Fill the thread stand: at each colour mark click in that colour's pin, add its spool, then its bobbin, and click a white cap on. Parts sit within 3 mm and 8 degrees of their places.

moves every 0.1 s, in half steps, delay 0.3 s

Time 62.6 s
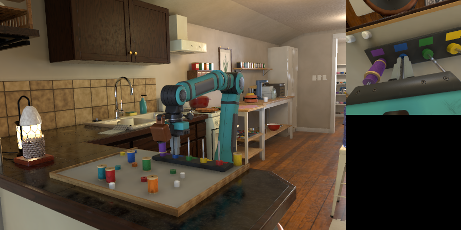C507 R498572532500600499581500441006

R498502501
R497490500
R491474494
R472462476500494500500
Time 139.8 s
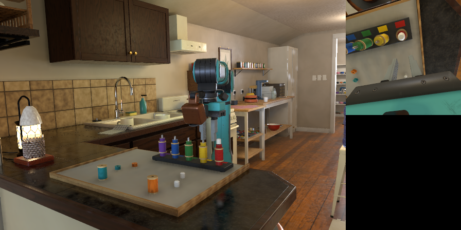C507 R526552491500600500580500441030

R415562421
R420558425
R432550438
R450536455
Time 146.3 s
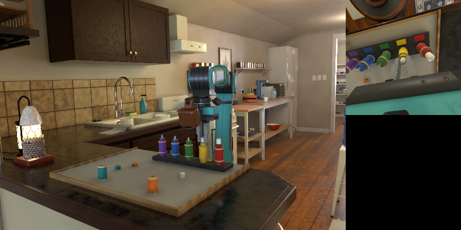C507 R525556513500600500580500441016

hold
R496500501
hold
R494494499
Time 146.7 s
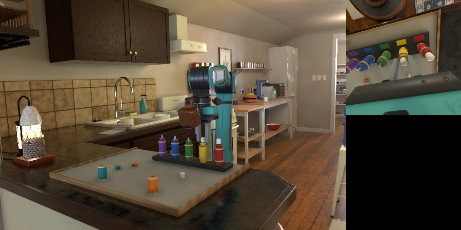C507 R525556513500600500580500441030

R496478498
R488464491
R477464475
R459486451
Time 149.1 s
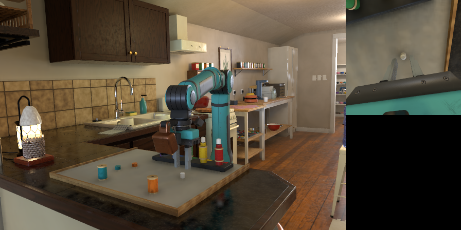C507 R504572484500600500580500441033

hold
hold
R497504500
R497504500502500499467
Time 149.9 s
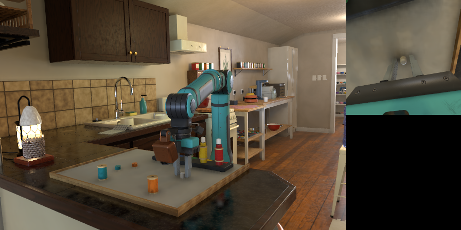C507 R504578484500600500580500441021

R498480507
R500458527
R508436558
R513422588
R517414607
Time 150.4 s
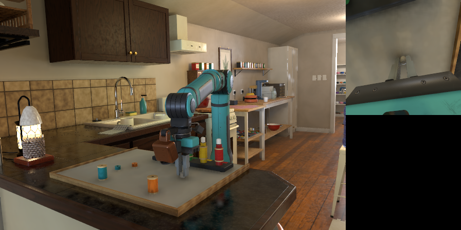C507 R504577484500600500580500441016

R518414611
R518416609
R517422604
R514430599
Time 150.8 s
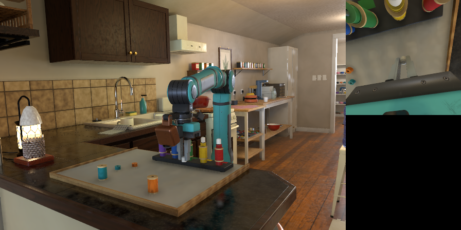C507 R506567494500600500580500441016

R511448586
R508474564
R503496538
hold
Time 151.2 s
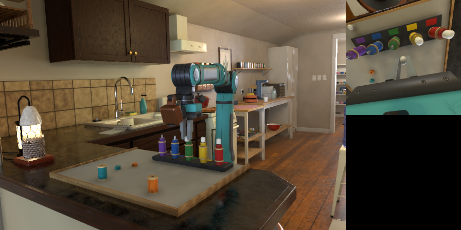C507 R510552514500600500580500441016

hold
R497504502500500500500
hold
hold
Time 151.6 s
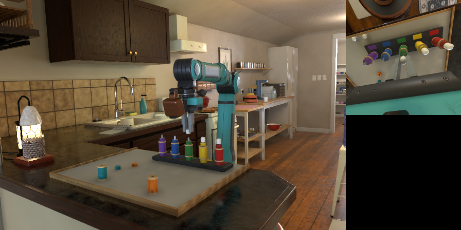C507 R511548522500600500580500441016

hold
hold
R495514496
R496524498
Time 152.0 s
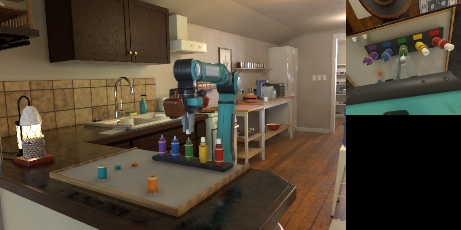C507 R512548523500600500580500441016

R497530500
R497532502
R496532501
R496534501
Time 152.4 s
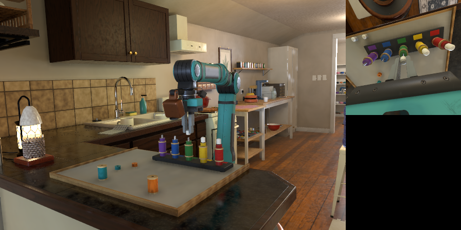C507 R511549522500600500580500441016

R494534499
R497534500
R496532501
hold
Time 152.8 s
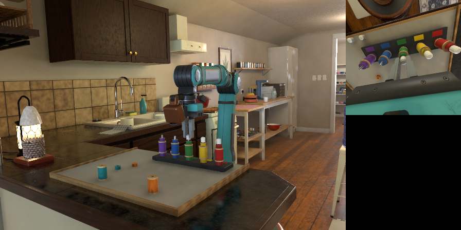C507 R512554523500600500580500441016

hold
hold
hold
hold
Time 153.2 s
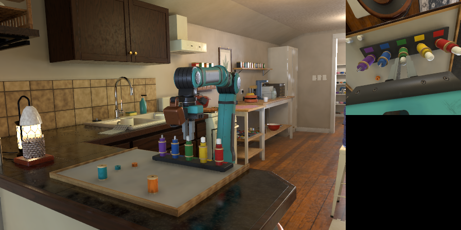C507 R512556523500600499580500441016

R496510501
R496500501
R496498501
hold
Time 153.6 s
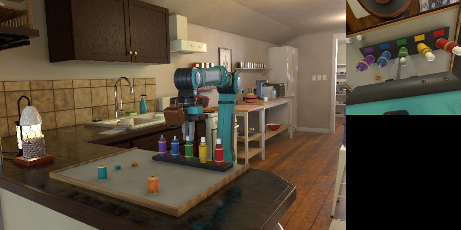C507 R512556523500600500580500441016

hold
hold
R496498501500500500514
hold
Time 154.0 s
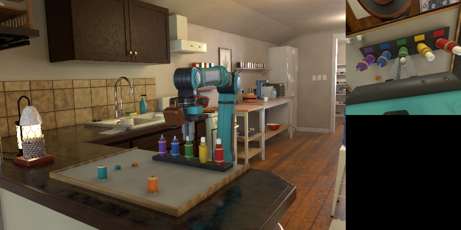C507 R511556522500600500580500441016

hold
hold
R497494500
R497476500
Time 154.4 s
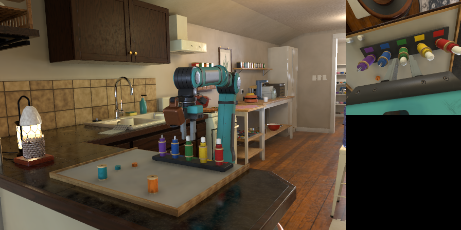C507 R512555523500600500580500440030

R494460505500506500500
R489452516500514500500
R481462534500538500500
R472486555499570498500
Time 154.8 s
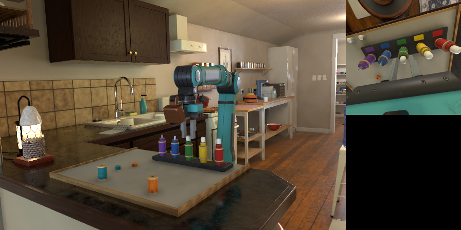C507 R512553522500600500580500440030

R465506570500600500500
R461518573500618500500
R464522570501626498500
R464524565501630498500
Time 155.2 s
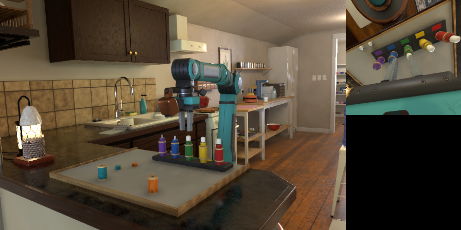C507 R510547527500600500569500427030

R465526563502630499503
R466526564502630500500
R465534569502630500500
R463544575502630499500
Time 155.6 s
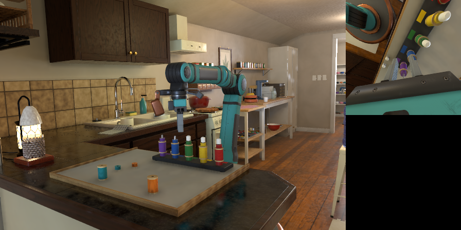C507 R504550540501600499496499400030

R463562575502618499500
R465584565503596500500
R474590549503566500500
R482580529
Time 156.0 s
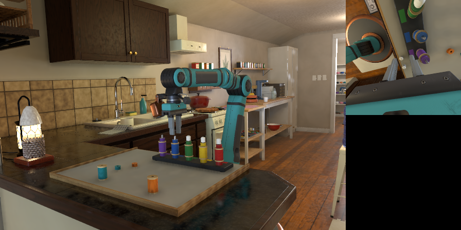C507 R498556552501600499430500429033

R491556513502514501500
hold
hold
R497504501500500500500
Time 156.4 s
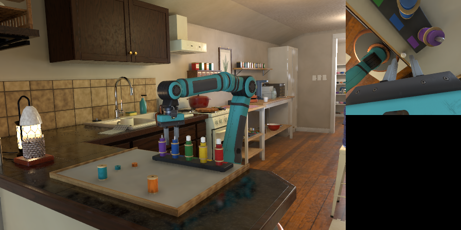C507 R495568559501600500409500459033

hold
hold
R496522500
R496538498
R496546498
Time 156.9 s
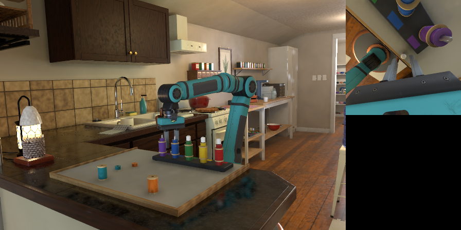C507 R495571560500600500408500460033

R496540498
R497526501
R496516500500500500467
hold
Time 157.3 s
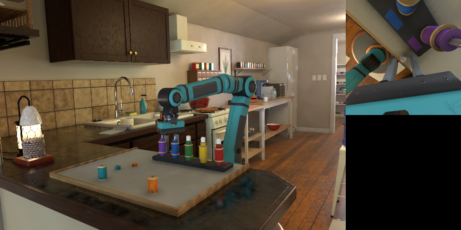C507 R495576559500600500408500460033

hold
hold
R497502501
R497486501
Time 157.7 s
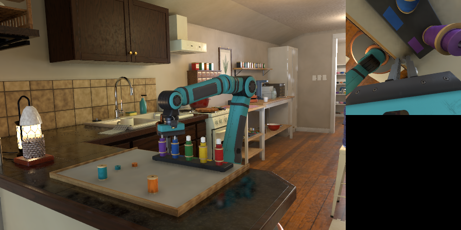C507 R495578559500600500408500460016

R497464497500496500500
R498430484500474500500
R501406468500448500500
R502406454501416498500
R502420448501392498500
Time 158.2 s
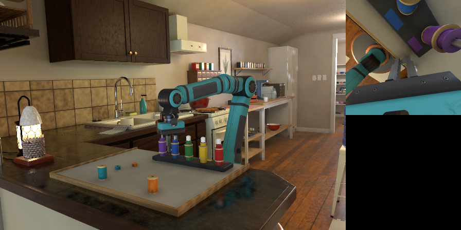C507 R495576559500600500408500460016

R502440447501378498500
R504454449499372499500
R504462452499370498500
R504468453497370499500
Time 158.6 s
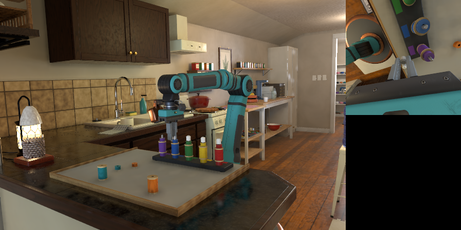C507 R495561553500600500431500428016

R504468452498370500500
R503470450498372500500
R502472448500378500500
R503476450501390498500
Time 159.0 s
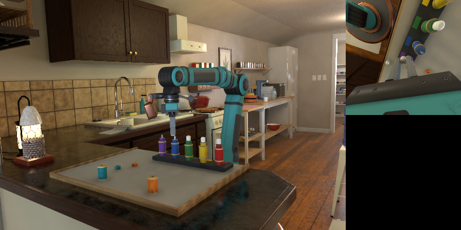C507 R497553544500600500507500400016

R502488457501416498500
R500502469498444499500
R499508482499472499500
hold
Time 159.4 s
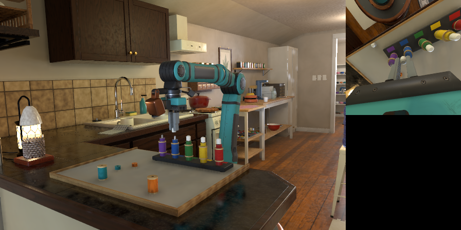C507 R498548535500600500568501427016

hold
hold
hold
R496514501
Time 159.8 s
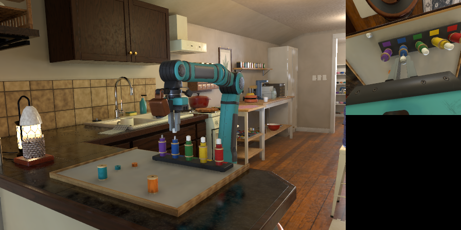C507 R498548532500600500580500440016

R496522501
R497530502
R498532501
R497534500
R497534500
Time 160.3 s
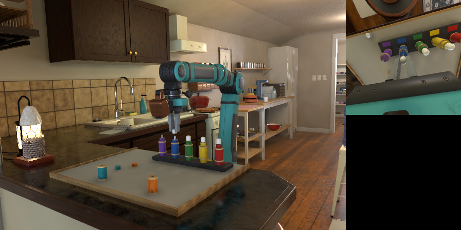C507 R498550532500600500580500440016

R496536501
R496534501
hold
hold
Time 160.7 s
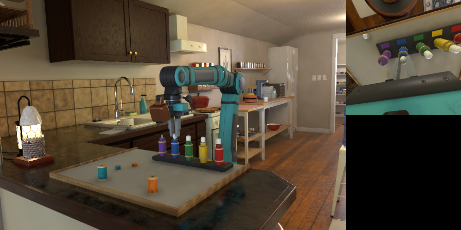C507 R499554532500600500580500440016

R496526498
hold
hold
hold
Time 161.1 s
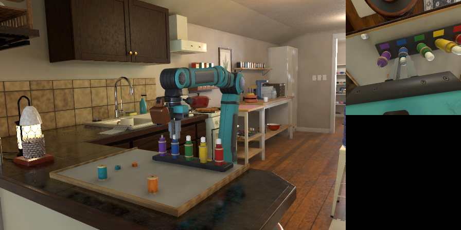C507 R499556532500600499580500440017

R496510501
R496502501
R496500501
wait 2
R496498501500498500514
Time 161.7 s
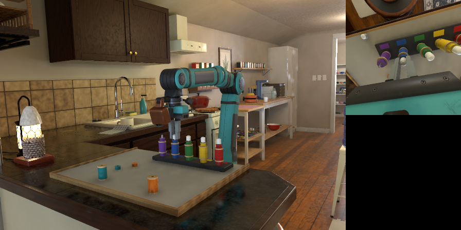C507 R498556532500600500580500440016

hold
R496500501
R497502500500500500500
R497500500
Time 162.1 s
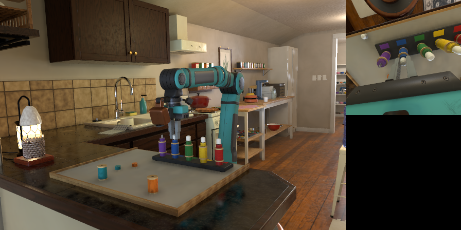C507 R498556532500600500580500440024

R497486500
R495470504
R493446510
R487436522500502500500
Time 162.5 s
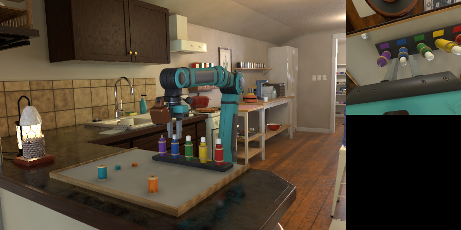C507 R499556532500600500581500441030

R479456545500506500500
R470496570500510500500
R463540588500514500500
R461570596502516499503
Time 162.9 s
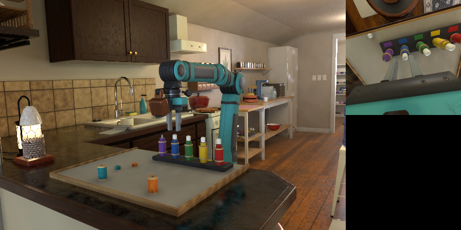C507 R498547534500600500580500440030

R459590595502516499500
R459596593502514499500
R460596587500514500500
R466588581501512501500
